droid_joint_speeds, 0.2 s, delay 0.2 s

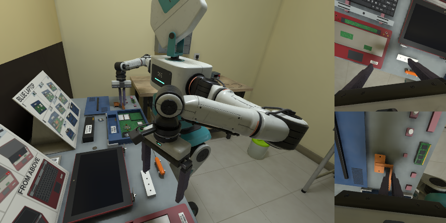R joints 98 109 -103 140 -87 80 -49, 245 -347 29, 4 20 -98, -98 17 0, 9. L joints 102 87 -89 118 -83 101 -132, 347 412 117, 0 0 -100, 28 -96 0, 128. Torso joints 284. Base. Camera 526 684 512, -49 -75 -45, -86 50 9

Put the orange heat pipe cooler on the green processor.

[0.17, -0.72, 0.39, -0.13, 0.41, 0.24, 0.65, 1.00, 0.00, 0.00, 0.00, 0.00, 0.00, 0.00, 0.00, 0.00, 0.000, 0.000, 0.000, 0.00]
